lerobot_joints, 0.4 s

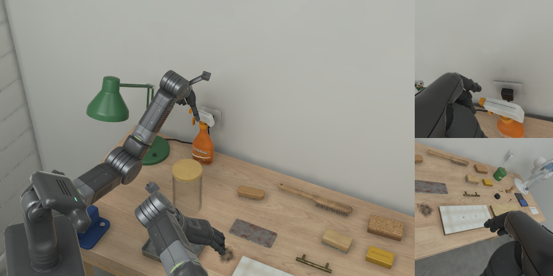R joints 133 22 -92 118 -88 87 -84, 363 -8 287, 0 0 -100, 100 0 0, 96, tips 15 -12 123, 21 106 124, 4 106 125, -13 107 122, -28 104 102. L joints 71 39 -1 68 -2 -103 54, 561 598 265, 34 -5 -94, -17 -99 -1, 71, tips 15 12 123, 15 -105 124, 6 -43 74, -10 -40 66, -21 -39 59. Torso joints 298. Camera 68 -863 1409, 27 72 -64, 94 -33 2
{"right_j1.pos": 132.5, "right_j2.pos": 22.1, "right_j3.pos": -92.5, "right_j4.pos": 117.9, "right_j5.pos": -87.8, "right_j6.pos": 87.5, "right_j7.pos": -84.2, "right_grip.pos": 100, "right_thumb_x.pos": 15.0, "right_thumb_y.pos": -12.0, "right_thumb_z.pos": 123.1, "right_index_x.pos": 21.1, "right_index_y.pos": 105.6, "right_index_z.pos": 124.2, "right_middle_x.pos": 4.0, "right_middle_y.pos": 106.3, "right_middle_z.pos": 125.3, "right_ring_x.pos": -12.5, "right_ring_y.pos": 106.7, "right_ring_z.pos": 121.6, "right_little_x.pos": -28.2, "right_little_y.pos": 104.3, "right_little_z.pos": 102.2, "left_j1.pos": 71.2, "left_j2.pos": 38.9, "left_j3.pos": -1.2, "left_j4.pos": 68.5, "left_j5.pos": -2.0, "left_j6.pos": -102.6, "left_j7.pos": 54.2, "left_grip.pos": 74, "left_thumb_x.pos": 15.5, "left_thumb_y.pos": 11.9, "left_thumb_z.pos": 123.1, "left_index_x.pos": 15.1, "left_index_y.pos": -104.7, "left_index_z.pos": 124.0, "left_middle_x.pos": 6.2, "left_middle_y.pos": -43.2, "left_middle_z.pos": 74.3, "left_ring_x.pos": -9.9, "left_ring_y.pos": -40.4, "left_ring_z.pos": 66.2, "left_little_x.pos": -21.1, "left_little_y.pos": -39.2, "left_little_z.pos": 59.5, "t1.pos": 297.9}

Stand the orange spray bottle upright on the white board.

{"right_j1.pos": 132.5, "right_j2.pos": 22.1, "right_j3.pos": -92.5, "right_j4.pos": 118.0, "right_j5.pos": -87.8, "right_j6.pos": 87.5, "right_j7.pos": -84.2, "right_grip.pos": 100, "right_thumb_x.pos": 14.9, "right_thumb_y.pos": -12.0, "right_thumb_z.pos": 123.1, "right_index_x.pos": 21.1, "right_index_y.pos": 105.6, "right_index_z.pos": 124.2, "right_middle_x.pos": 3.9, "right_middle_y.pos": 106.3, "right_middle_z.pos": 125.3, "right_ring_x.pos": -12.6, "right_ring_y.pos": 106.7, "right_ring_z.pos": 121.6, "right_little_x.pos": -28.2, "right_little_y.pos": 104.3, "right_little_z.pos": 102.2, "left_j1.pos": 78.3, "left_j2.pos": 40.2, "left_j3.pos": -6.5, "left_j4.pos": 55.6, "left_j5.pos": 6.0, "left_j6.pos": -95.1, "left_j7.pos": 29.7, "left_grip.pos": 74, "left_thumb_x.pos": 15.3, "left_thumb_y.pos": 12.6, "left_thumb_z.pos": 123.1, "left_index_x.pos": 15.1, "left_index_y.pos": -106.4, "left_index_z.pos": 123.8, "left_middle_x.pos": 6.3, "left_middle_y.pos": -43.2, "left_middle_z.pos": 74.4, "left_ring_x.pos": -10.2, "left_ring_y.pos": -40.7, "left_ring_z.pos": 65.4, "left_little_x.pos": -21.2, "left_little_y.pos": -39.2, "left_little_z.pos": 59.4, "t1.pos": 297.9}
